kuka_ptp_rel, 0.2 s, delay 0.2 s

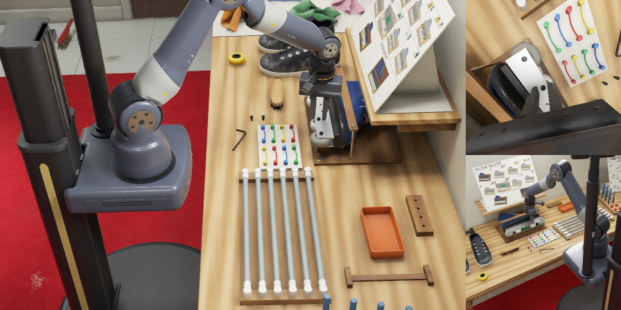R joints -21 46 78 1 56 124, 531 180 99, -1 1 -100, -97 23 1, 20. Torso joints 464. Base. Camera 326 -1271 1144, -2 78 -63, 100 0 -4

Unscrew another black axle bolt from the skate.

; hold
